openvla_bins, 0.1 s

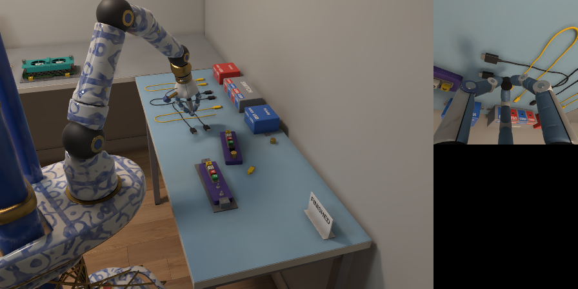R -98 -131 1506, 12 68 72, -22 -69 69, 16, tips 0 -15 146, 15 9 146, -13 7 146. Base. Camera 806, 1 -83 -55

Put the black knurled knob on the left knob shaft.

134 138 110 133 132 121 1 128 128 128 128 128 128 129 127 128 128 128 128
